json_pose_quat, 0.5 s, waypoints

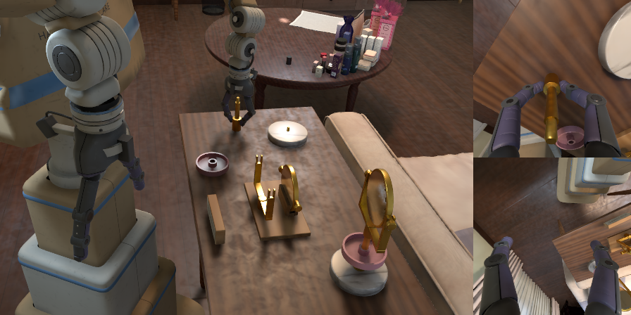R 305 -298 337, 0 0 -100, 0 100 0, 126, tips 0 -74 146, 0 74 147. L 228 465 38, 0 0 -100, 97 -23 0, 21, tips 0 19 146, 0 -19 146. Base. Camera 610 -703 791, -25 77 -59, 94 34 5
{"right": {"position": [0.305, -0.298, 0.337], "rotation": [0.001, 0.000, -1.000, 0.001], "gripper": 0.126, "thumb": [0.000, -0.074, 0.146], "index": [0.000, 0.074, 0.147]}, "left": {"position": [0.228, 0.465, 0.038], "rotation": [0.000, -0.784, -0.621, -0.001], "gripper": 0.021, "thumb": [0.000, 0.019, 0.146], "index": [0.000, -0.019, 0.146]}, "base": [0.000, 0.000, 0.000]}

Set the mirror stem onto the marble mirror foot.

{"left": {"position": [0.248, 0.469, 0.079], "rotation": [0.000, -0.534, -0.845, -0.001], "gripper": 0.007, "thumb": [0.000, -0.003, 0.136], "index": [0.000, 0.011, 0.131]}}
